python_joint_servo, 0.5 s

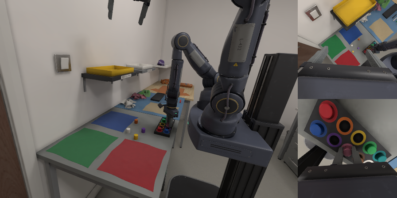R joints -36 60 -21 130 -61 0 40, 299 -96 31, 0 0 -100, 70 -71 0, 24. L joints -5 6 0 60 4 89 -44, 477 245 605, 40 -41 -82, -70 -71 0, 110. Torso joints 539. Base. Camera 201 780 480, 27 -91 -31, -95 -31 8
right.servo_j([-0.632, 1.054, -0.373, 2.266, -1.061, -0.004, 0.699])
right.gripper.move(0.024)
left.servo_j([-0.080, 0.112, 0.001, 1.055, 0.066, 1.548, -0.764])
left.gripper.move(0.110)
torso.move(0.539)
base.move(0.000, 0.000, 0.000)

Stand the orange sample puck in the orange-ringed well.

right.servo_j([-0.634, 1.055, -0.375, 2.267, -1.059, -0.006, 0.700])
right.gripper.move(0.037)
